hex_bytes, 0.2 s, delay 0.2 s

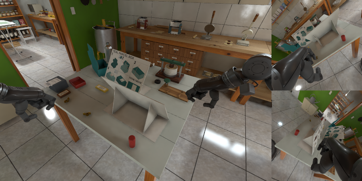R 256 361 369, 0 100 0, -83 0 55, 18, tips 17 24 107, 17 70 108, 6 44 74, -10 40 66, -22 39 60. L -342 352 309, 0 100 0, -56 0 -83, 18, tips 17 -24 106, 17 -70 108, 6 -44 74, -10 -40 66, -22 -39 59. Base. Camera 665, 0 62 79, 100 0 0

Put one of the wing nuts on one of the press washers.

7FF80A801800800800D0B8008008008008008008008008008008008008008008007F67FF805800800800D0180080080080080080080080080080080080080080080094DAD6763
